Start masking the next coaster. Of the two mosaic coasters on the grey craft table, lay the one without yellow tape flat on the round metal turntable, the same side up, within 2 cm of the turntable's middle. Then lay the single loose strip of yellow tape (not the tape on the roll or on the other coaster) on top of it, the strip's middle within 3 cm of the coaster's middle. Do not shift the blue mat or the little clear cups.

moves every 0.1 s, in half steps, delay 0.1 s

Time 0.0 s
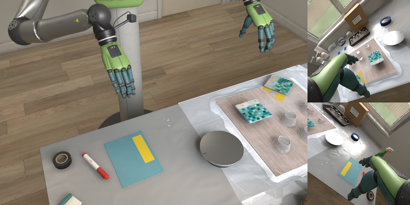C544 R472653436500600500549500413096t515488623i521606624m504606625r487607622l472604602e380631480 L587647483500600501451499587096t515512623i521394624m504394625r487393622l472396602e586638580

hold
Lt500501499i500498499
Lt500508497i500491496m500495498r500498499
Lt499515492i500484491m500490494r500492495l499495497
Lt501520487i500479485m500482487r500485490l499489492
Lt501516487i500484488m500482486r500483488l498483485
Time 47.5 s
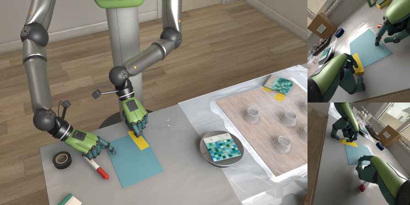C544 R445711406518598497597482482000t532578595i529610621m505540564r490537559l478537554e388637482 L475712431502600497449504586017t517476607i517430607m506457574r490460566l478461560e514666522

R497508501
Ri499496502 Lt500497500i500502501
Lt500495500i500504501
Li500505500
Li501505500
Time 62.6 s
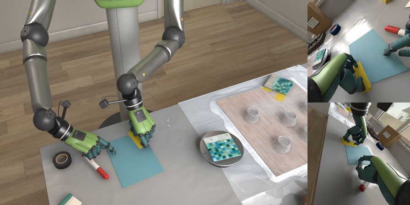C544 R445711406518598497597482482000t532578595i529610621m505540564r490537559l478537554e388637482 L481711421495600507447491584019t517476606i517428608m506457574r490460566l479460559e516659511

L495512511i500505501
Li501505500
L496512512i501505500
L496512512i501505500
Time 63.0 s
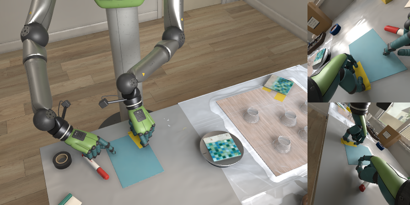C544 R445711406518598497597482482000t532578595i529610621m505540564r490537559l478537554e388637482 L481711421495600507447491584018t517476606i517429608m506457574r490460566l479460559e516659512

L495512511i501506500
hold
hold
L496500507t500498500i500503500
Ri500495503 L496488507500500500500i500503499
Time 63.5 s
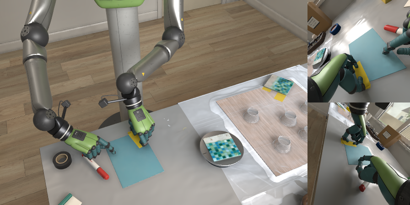C544 R445711406518598497597482482000t532578595i529610621m505540564r490537559l478537554e388637482 L480711422495600507447491584017t517476606i517431608m506457574r490460566l479460559e516660512

L496474512491500496500t501494498i501506497m500500497r500499498l500500499
L491470522487502491500t500499500i500499500m499500500r500499500l500500501
Ri499492502 L485482535484502488500m500500501r500500501e514516527
Ri499491502 L480498541483502489500
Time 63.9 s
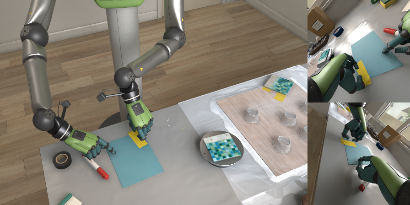C544 R445711406518598497597481482000t532578595i529610622m505540564r490537559l478537554e388637482 L479707425498600502447497585010t517472605i518436607m506457573r490459565l479460559e517662515

Ri499493502 L486516533
Ri499496501 L490530520496500498500
L496528509
L498518504
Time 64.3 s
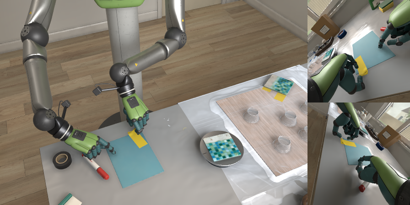C544 R445711406518598497597481482000t532578595i529609622m505540564r490537559l478537554e388637482 L476709432503600494448507585014t517473606i517432608m506457574r490460566l479460560e519665521

L501508498
hold
hold
hold
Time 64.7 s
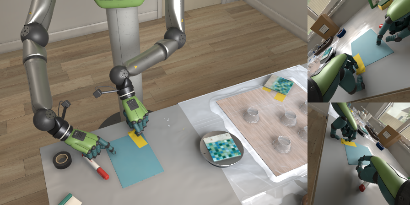C544 R445711406518598497597482482000t532578595i529610621m505540564r490537559l478537554e388637482 L476712432503600493448507585014t517474606i517432608m506457574r490460566l479460560e518666522

L502500496t500498499i500502499
L504500496t501493498i501506498m500500498r500500498l500500498
Ri500495502 Lt501495500i501505500m500499500r500500499l500501500
L501500498i500504501m500500501
Li500504501m500500501r500500501
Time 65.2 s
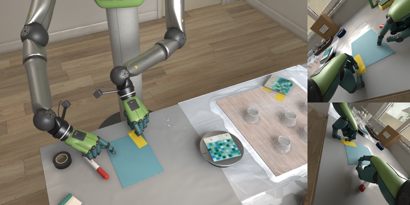C544 R445711406518598497597482482000t532578595i529610621m505540564r490537559l478537554e388637482 L477712432503600494448507585007t518469605i518437607m506457573r490460565l479461559e518665521

Lt500499500i501505500
Lt500498500i501505500
Lt500496500i501505500
Li500505500
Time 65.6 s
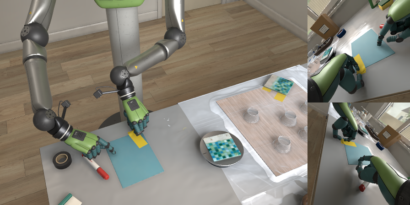C544 R445711406518598497597482482000t532578595i529610621m505540564r490537559l478537554e388637482 L477712431503600493448507585003t518467606i519442608m506457574r490460566l478461560e518665521

Lt500496500i500505500
Lt500496500i500505500
Lt500496499i501505499
Ri499495502 Lt500496499i501505498
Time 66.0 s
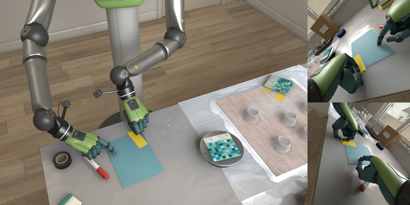C544 R445711406518598497597482482000t532578595i529610621m505540564r490537559l478537554e388637482 L476712431503600493448507585000t517465607i519448608m506457574r490460566l478461560e518665521

Lt500495499
Lt500494499i500502499
Lt500494499
Lt500494498
Lt500493498
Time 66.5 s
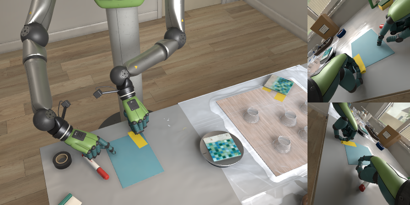C544 R445711406518598497597481482000t532578595i529610621m505540564r490537559l478537554e388637482 L476712431503600493448507585000t517461608i519450608m506457574r490460566l478461560e518665521

Ri499494501
Lt501493496i501505497m500500499r500500499l500499499
Lt503486490i503513491m500500497r500500497l501499498
Ri499494502 Lt504479484i505518485l501500497
Ri499495502 Lt504478483i505519484m500500497r500500497l501500497
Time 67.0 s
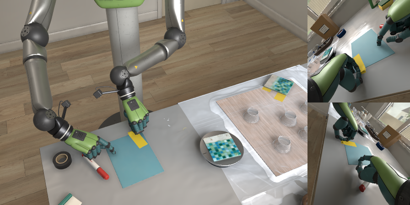C544 R445711406518598497597482482000t532578595i529610621m505540564r490537559l478537554e388637482 L476712431503600493448507585000t517460608i519451608m507456572r490460564l479461558e518665521

Lm500500497r500500497
Lm500500497r500500497l501500498
Ri499493503 Lm500500497r500500497l500500498
L501498498m500500497r500500497l500500498
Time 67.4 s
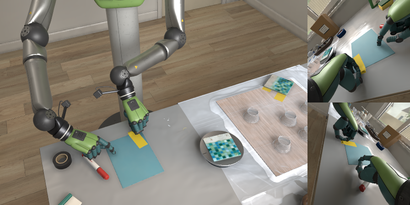C544 R445711406518598497597482482000t532578595i528610621m505540564r490537559l478537554e388637482 L477712431503600493448507585000t517460607i519451608m507456569r490460561l479461555e518665521

Ri500493503 L501494498m500500497l500500498
Ri500494502 L501492498m500500497r500499498l500499498
L500492500t504479485m500500497
L500492500m500499498r499499499l500499499
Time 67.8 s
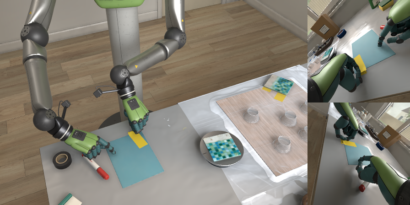C544 R445711406518598497597481482000t532578595i529609622m505540564r490537559l478537554e388637482 L477710431503600493448507585000t517459606i519451608m507456565r491460558l479460553e519665521

L500492500m500499498r499499499l500499499
L498492499l500499499
L499492497t502489494i502508494m500500501r500498500l500499500
Lm500500503r500499501l500500501
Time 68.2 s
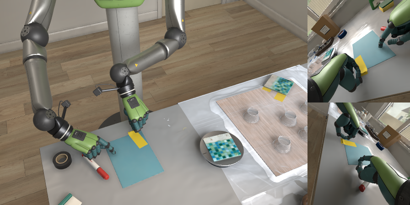C544 R445711406518598497597481482000t532578595i529609621m505540564r490537559l478537554e388637482 L477708431503600493448507585000t517459607i519451608m507455563r490459557l478459551e519665521

L500498500t502489493m500500501r500499500l501500500
Ri499495502 Lt502490493i502508494m500500497r500499498l500499498
Lt502493495i502505496m500500497l500499498
Lt501497497i501501498m500499497r500499498l500499498
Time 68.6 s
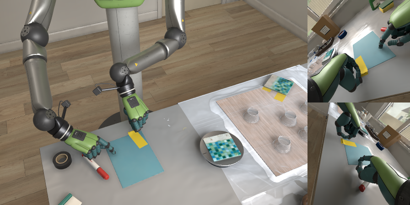C544 R445711406518598497597481482000t532578595i529610621m505540564r490537559l478537554e388637482 L477708431503600493448507585000t517459606i520450607m507455562r490457556l478458551e519665521

Lt500500499i499499500m500499499
L498496499502500501500t500501499i498498500m500500501l500500501
L496484498504500502500t500506500i499494501m500501505r500502503l501502503
L495476497504500502500i499493501m500501507r500504506l501503507
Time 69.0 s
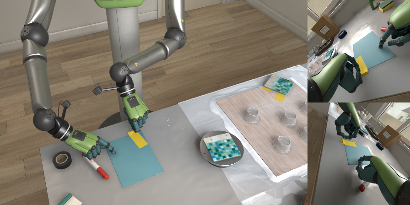C544 R445711406518598497597481482000t532578595i529610621m505540564r490537559l478537554e388637482 L476707431503600494448506585000t517460606i520448607m507455562r490457555l478458550e519665520

L493474496t500511502i498487501m499501510r500504507l501503508
L495478497t500513502i497485500m499501508r500501507
L498488499t500511502i498489500r500499504l500500503
Lt500506500m500500502r500499503
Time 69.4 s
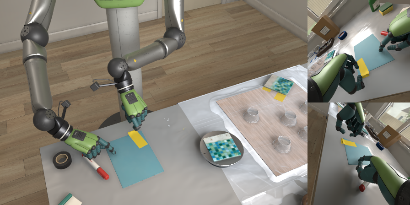C544 R445711406518598497597481482000t532578595i529610621m505540564r490537559l478537554e388637482 L475702431502600496448505585014t517474607i518432608m506457573r490460564l479461559e518664519

Lt500501499i500499500l500500501
hold
Li500500501
Lt501504507i498494509
Lt502517516i497481516
Lt499527516i498474514
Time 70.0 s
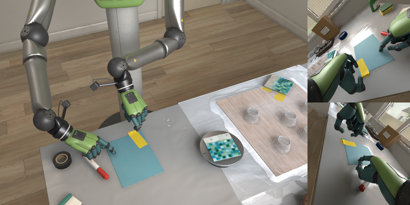C544 R445711406518598497597481482000t532578595i529610621m505540564r490537559l478537554e388637482 L475702431502600496448505585020t517477609i517427612m506457574r490460566l478461560e518664519

Lt500528508i501475505
Lt498519501
Lt498509499i501494499
Lt498504499
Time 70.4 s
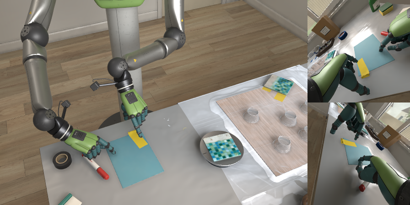C544 R445711406518598497597481482000t532578595i529610621m505540564r490537559l478537554e388637482 L475702431502600496448505585067t517509624i515396624m506457574r490460566l478461560e518664519

hold
Lt500495501i500504501
Lt500489501i499509501
Lt500489501i499512500
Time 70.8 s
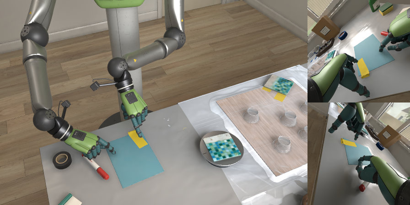C544 R445711406518598497597481482000t532578595i529610621m505540564r490537559l478537554e388637482 L475702431502600496448505585065t515509624i516401626m506457574r490460566l478461560e518664519

Lt500488500
Lt500488500i500503498
Lt500488500i500505499
Lt500488500i500511500
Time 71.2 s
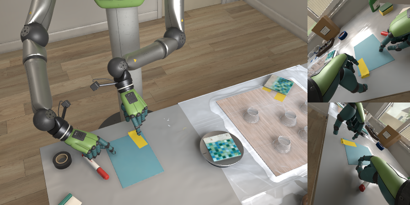C544 R445711406518598497597481482000t532578595i529610621m505540564r490537559l478537554e388637482 L475702431502600496448505585044t515493624i515411625m506457574r490460566l478461560e518664519

Ri500494501 Lt500489500i500513500
Lt500490500i500512500
Lt500491500i500512500
Lt500492500i500511500
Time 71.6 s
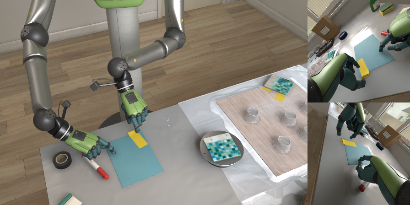C544 R445711406518598497597482482000t532578595i529609621m505540564r490537559l478537554e388637482 L475702431502600496448505585023t515480624i515426625m506457574r490460566l478461560e518664519

Ri499495502 Lt500498500i500505500
Lt500497500i500503500
Lt500498499i500504499
Ri499494503 Lt501488497i502513497m500500498r500500498l500500498
Lt500499500i500501500m500500501r500500501l501500500
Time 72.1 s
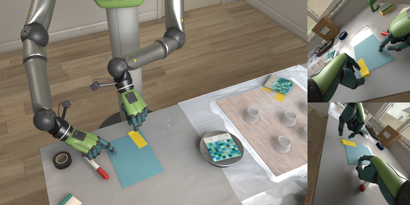C544 R445711406518598497597482482000t532578595i529610621m505540564r490537559l478537554e388637482 L475702431502600496448505585013t515474624i515434625m506457574r490460566l478461560e518664519

Lt500492498i501507498m500500499r500500499l501500499
Lt499504501i499494501m500500501r500500501l500500501
Li499495501m500500501
hold
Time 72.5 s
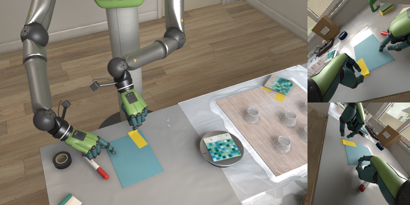C544 R445711406518598497597481482000t532578595i529610622m505540564r490537559l478537554e388637482 L475702431502600496448505585003t515467623i516441624m506457573r490460565l479461559e518664519

Lt500502501
hold
hold
L502510501494500495500t500498500i500501500
L501518503488500492500t501489498i501508498m500500499r500500499l501500499
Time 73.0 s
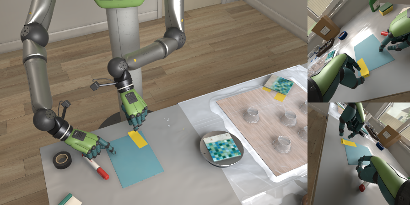C544 R445711406518598497597481482000t532578595i529610622m505540564r490537559l478537554e388637482 L475702431503600495448506585011t515472624i515435625m506457575r490460566l478461560e518664519

L501524503489500495500t500497500i500501500m500500499r500500501l501500500
L501526503t501493498i501505498r499500500
L502520501t502484494i503516494m500500497r500499498l500500498e506500501
Ri500494501 L500512500t500499500i500499500m500500501r500499500l499500500
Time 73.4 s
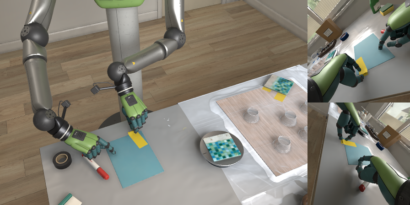C544 R445711406518598497597481482000t532578595i529610622m505540564r490537559l478537554e388637482 L476707431506599489448513584000t516464623i516441624m506457574r490460566l479461560e518665521

Lt500495498i500504499m500500499r500500499l500500499
Lt500495498i500504499m500500497r500500497l501500497
L500502500t501487495i502513495m500500497r500500497l501499497
Lt499512504i499492503m500500502r500500502l500500502
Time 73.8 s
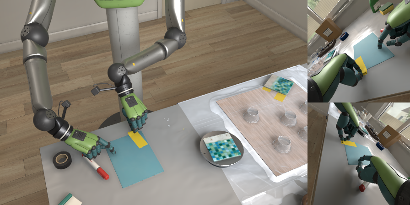C544 R445711406518598497597482482000t532578595i529609621m505540564r490537559l478537554e388637482 L476708431506599489448513584000t516458621i517447622m506456570r490459562l479461556e519665521

Lt499515504m500500502r500500502l500500502
Ri499495503 Lt499516504m500500502r500500502
Lt499514503i499497501m500500502r500500501l500500501
Ri499494503 Lt499500502i500503501
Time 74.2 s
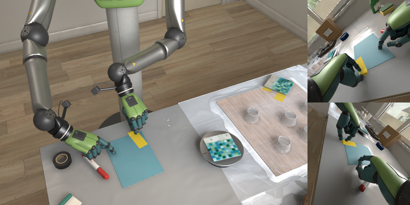C544 R445711406518598497597482482000t532578595i529610621m505540564r490537559l478537554e388637482 L476707431506599488448513584003t515465624i516439625m506457573r490459565l479461558e519665521

Lt500497501i500504500
Ri500495502 Lt500495500i501506500
Lt500493500i501507500
Ri500496501 L503508499501500498500
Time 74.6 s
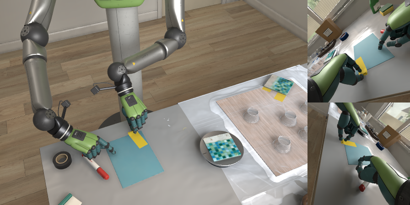C544 R445711406518598497597481482000t532578595i529610622m505540564r490537559l478537554e388637482 L476707431506599489448513585000t515463625i516443626m506457574r490460566l478461559e519665521

L503508499t500497499i500505499
Lt501486494i502516494m500500498r500500499l501500499
Ri499494501 L502504501t503473488i505527487m500500497r500500497l501500497
L503498499t505463479i508536477m500500497
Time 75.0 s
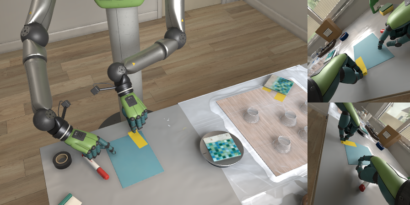C544 R445711406518598497597482482000t532578595i529610621m505540564r490537559l478537554e388637482 L476707431506599489448513585000t515458624i517449625m506457573r490460565l479461559e519665521

Ri499494502 L503494499m500500497r500500497l501500497
Ri499493502 L503492499t506464480m500500497r500500497
L500492500m500500497r500500497l500500498
Ri499493503 L498490499m500500497r500500497l500500498
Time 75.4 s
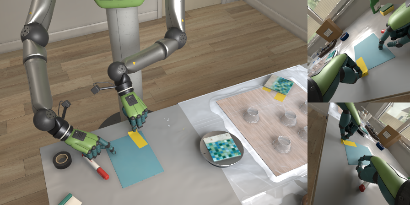C544 R445711406518598497597482482000t532578595i529609621m505540564r490537559l478537554e388637482 L476706431507599489448513585000t511456623i517450625m506456569r490460561l479461555e519665521

Ri500495503 L499490497t509466481m500500497r500500497l500500498
Ri500494503 L499494497m500500497r500499497l500499498
L500498500m500500497
Ri499494502 Li507534478l500499499
